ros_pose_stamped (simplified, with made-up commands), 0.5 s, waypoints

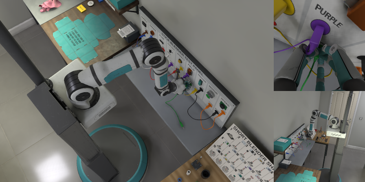R 635 -177 148, 77 -14 -62, -36 -90 -24, 3, tips 0 -7 142, 8 -2 142, 4 7 142, -4 13 144, -11 -9 145. Base. Camera -69 -649 1692, 25 38 -89, 75 -66 -7
pose: {position: {x: 0.6352, y: -0.1767, z: 0.1477}, orientation: {x: -0.872, y: 0.220, z: -0.437, w: 0.030}}
gripper: {position: 0.0029}
thumb: {thumb_x: 0.0000, thumb_y: -0.0072, thumb_z: 0.1423}
index: {index_x: 0.0082, index_y: -0.0022, index_z: 0.1420}
middle: {middle_x: 0.0039, middle_y: 0.0067, middle_z: 0.1422}
ring: {ring_x: -0.0040, ring_y: 0.0128, ring_z: 0.1444}
little: {little_x: -0.0107, little_y: -0.0092, little_z: 0.1448}
base: {forward: 0.0000, left: 0.0000, turn_left: 0.000}

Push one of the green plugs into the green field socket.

pose: {position: {x: 0.6380, y: -0.1779, z: 0.1464}, orientation: {x: -0.871, y: 0.222, z: -0.438, w: 0.029}}
gripper: {position: 0.0296}
thumb: {thumb_x: 0.0000, thumb_y: 0.0155, thumb_z: 0.1235}
index: {index_x: -0.0228, index_y: 0.0078, index_z: 0.1120}
middle: {middle_x: -0.0159, middle_y: -0.0215, middle_z: 0.1102}
ring: {ring_x: 0.0150, ring_y: -0.0202, ring_z: 0.1094}
little: {little_x: 0.0253, little_y: 0.0108, little_z: 0.1088}
base: {forward: 0.0004, left: -0.0001, turn_left: 0.000}
